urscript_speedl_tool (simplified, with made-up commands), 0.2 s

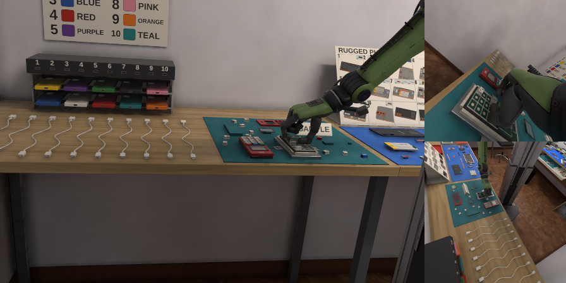R 247 329 1049, -28 96 10, -95 -26 -19, 11, tips 17 29 106, 17 65 108, 6 44 71, -10 41 62. Base. Camera 355, 2 31 95, 100 -7 0

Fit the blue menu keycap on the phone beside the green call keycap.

speedl(in_tool([0.000, 0.000, 0.000, 0.00, 0.00, 0.00]), a=5)
rq_move(227)
set_thumb([0.000, 0.000, 0.000])
set_index([0.000, 0.000, 0.000])
set_middle([0.000, 0.000, 0.000])
set_ring([0.000, -0.002, 0.006])
set_base([0.000, 0.000, 0.00])
